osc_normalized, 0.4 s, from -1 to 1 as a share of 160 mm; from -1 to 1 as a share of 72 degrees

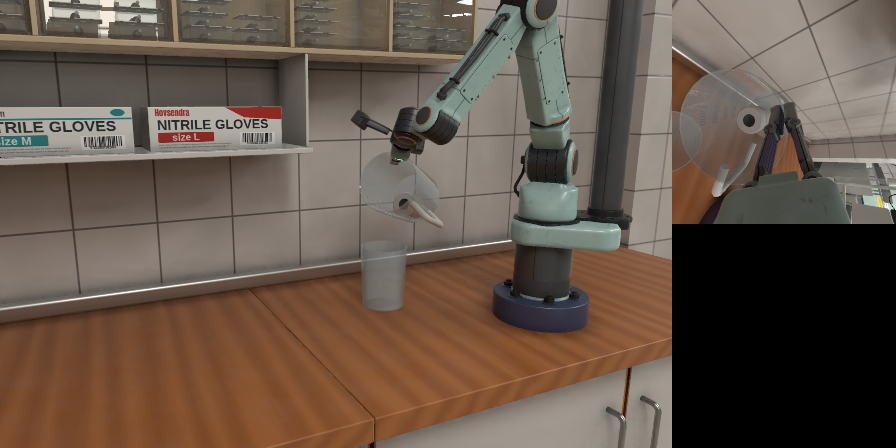R 0 -281 290, -89 -33 -32, -36 7 93, 2. Camera 1048 -28 386, -92 -33 -21, -34 94 0

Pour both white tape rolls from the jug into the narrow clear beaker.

[0.050, -0.006, -0.206, 0.056, 0.210, -0.023, 1.00]
